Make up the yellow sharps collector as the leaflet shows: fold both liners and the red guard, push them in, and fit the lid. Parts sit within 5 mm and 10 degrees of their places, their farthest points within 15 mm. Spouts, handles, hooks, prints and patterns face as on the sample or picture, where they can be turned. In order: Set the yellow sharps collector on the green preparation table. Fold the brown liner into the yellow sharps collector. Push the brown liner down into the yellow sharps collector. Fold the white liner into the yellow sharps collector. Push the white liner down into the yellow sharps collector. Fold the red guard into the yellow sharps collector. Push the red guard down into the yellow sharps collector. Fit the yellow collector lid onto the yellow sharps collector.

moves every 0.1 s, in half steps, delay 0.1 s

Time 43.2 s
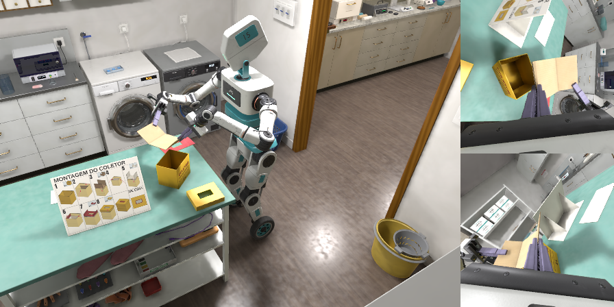C538 R393778664494519402441578519002e434801785 L433776630441579517433440543002e540750596

R523486471518498531500 L499502494489492472500
R524488473516498532500 L499504494489492474500
R525490471514498532500 L499506492489494474500
R527492469514498532500 L500506490489494475500
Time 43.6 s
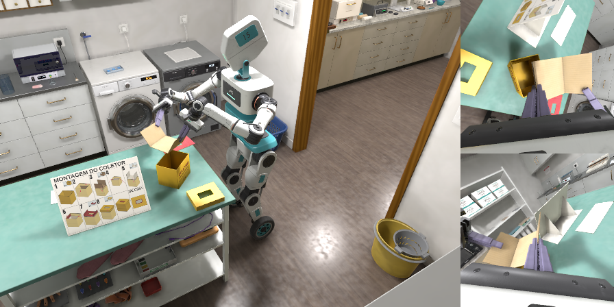C538 R398775658488530405424558528002e429796781 L433776627458591506419460543002e527743600

R529490468514498532500 L500508490489492475500
R529492468514498532500 L502510489491492475500
R531496468514498532500 L502512489492492477500
R530498466514496532500 L502516487494492479500
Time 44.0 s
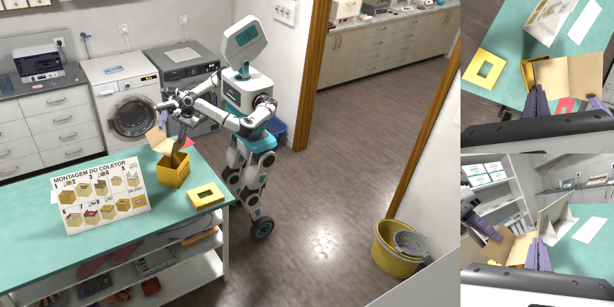C538 R404773651481536409412534532002e426792774 L434778625476597496410480540002e517738605

R532502464514496532500 L503518485494492479500
R534504465514496532500 L505520485494492481500
R531506470511496526500 L508520486498494486500
R524504475508498521500 L506516489498494490500
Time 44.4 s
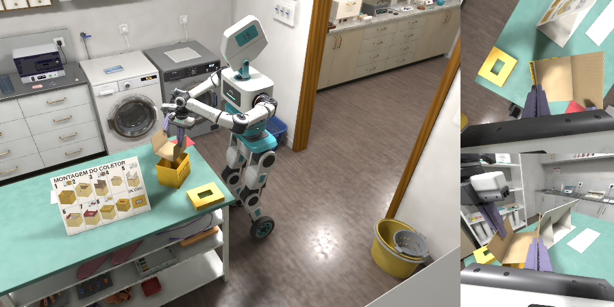C538 R411774645474540412406511533002e425789767 L435782621490599491406494535002e512737609

R514504485504498511500 L503508493
L500502500
hold
hold
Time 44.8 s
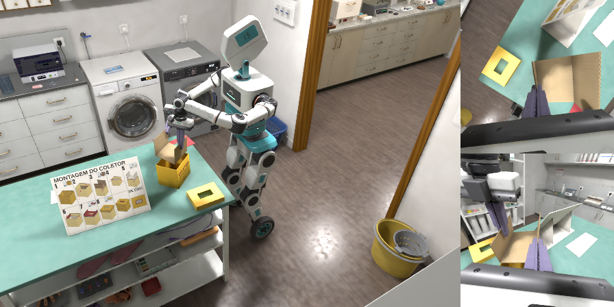C538 R413774642472540413405504532002e425788764 L435783620493599490406497533002e510737609

hold
R502504498 L500504502
R502510498 L500510502
R502514500 L498514502
R502518500 L498518502498502500500
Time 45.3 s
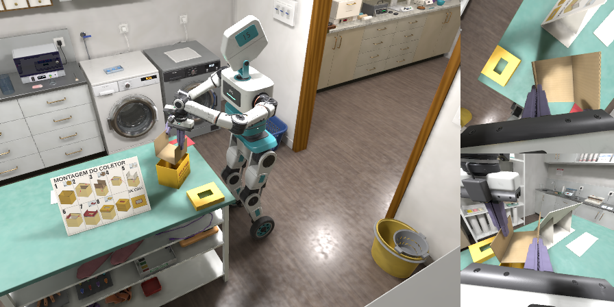C538 R413776642472541413405504532002e426789764 L436785620493599490406497533002e510738609

R502522500498500502500 L500522502
R502526500 L500524502
R502526502500500500500 L501526504
R503526504 L501526506
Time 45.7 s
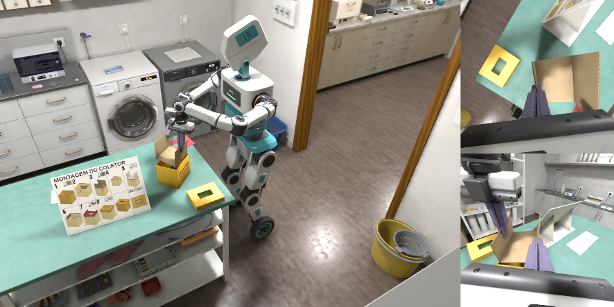C538 R413781643472540413405503532002e427792766 L436790620493599489406497533002e511740609

R502524502502500500500 L501524504502500498500
R502520498504500501500 L498522502503500495500
R501518492508500501500 L498522498507500495500
R500518490512500500500 L497522496509500494500
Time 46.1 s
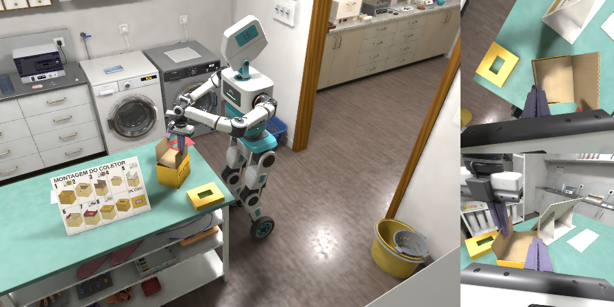C538 R414786643472542414405502532002e428794767 L436795621496600491406499533002e510742609

R500518490512500500500 L497522496509500494500
R498518490510500498500 L497522496509500494500
R497524494506500499500 L498518498
R499530496 L500512498
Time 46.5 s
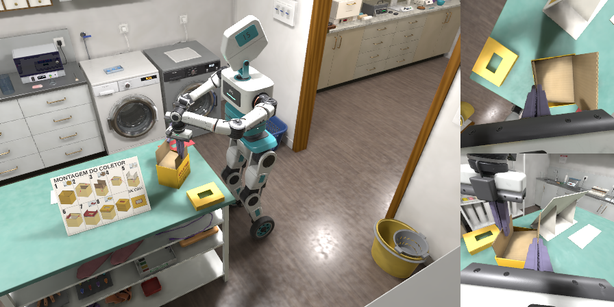C538 R413790641472549417405500532002e427792763 L435800620500600498405500532002e508745610

R500534500 L500510500
R500534500 L500510502
R500536500 L500510500
R500534500 L500510500
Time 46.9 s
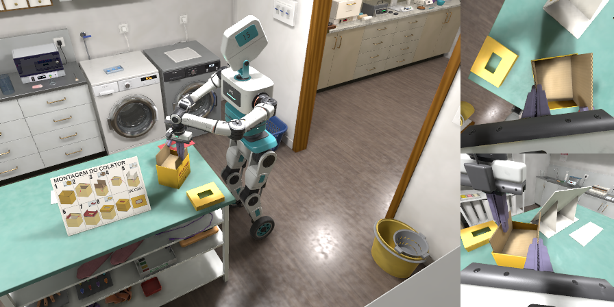C538 R413798641472549417405500532002e430795765 L435803620500600498405501533002e508746609

R500520500
hold
hold
R500502500502502500524 L500500500500500500540
L500500500500500500540
